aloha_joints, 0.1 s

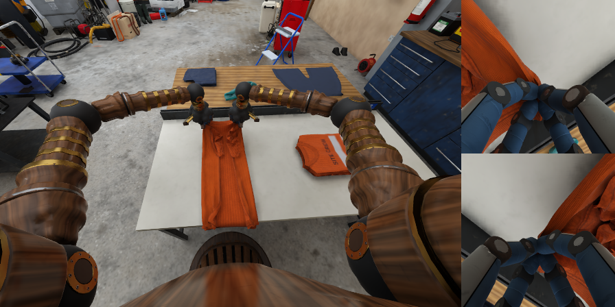R joints 32 79 -98 87 64 -72 -30, 824 -122 122, 31 0 -95, 0 100 0, 0, tips 0 -10 179, 12 -3 175, 1 10 179, -11 4 179. L joints 29 84 -102 85 68 -68 -27, 831 99 122, 31 0 -95, 0 100 0, 1, tips 0 10 180, 12 1 179, -2 -11 180, -11 -2 180. Torso joints 391. Base. Head -5 55. Camera 112 -7 805, 57 -5 -82, -9 -100 0
[0.499, 1.459, -1.787, 1.488, 1.181, -1.190, -0.472, 0.01, 0.000, 0.010, 0.180, 0.012, 0.001, 0.179, -0.002, -0.011, 0.180, -0.011, -0.002, 0.180, 0.562, 1.384, -1.706, 1.525, 1.114, -1.261, -0.524, 0.00, 0.000, -0.010, 0.179, 0.012, -0.003, 0.175, 0.001, 0.010, 0.179, -0.011, 0.004, 0.179, 0.391, 0.000, 0.000, 0.000, -0.087, 0.958]

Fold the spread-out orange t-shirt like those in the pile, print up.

[0.534, 1.473, -1.791, 1.586, 1.121, -1.192, -0.395, 0.00, 0.000, -0.024, 0.155, -0.031, 0.000, 0.143, 0.000, 0.035, 0.142, 0.034, 0.000, 0.141, 0.600, 1.404, -1.727, 1.627, 1.061, -1.253, -0.444, 0.00, 0.000, 0.022, 0.156, -0.024, 0.000, 0.147, 0.000, -0.033, 0.143, 0.033, 0.000, 0.142, 0.392, 0.000, 0.000, -0.001, -0.089, 0.959]
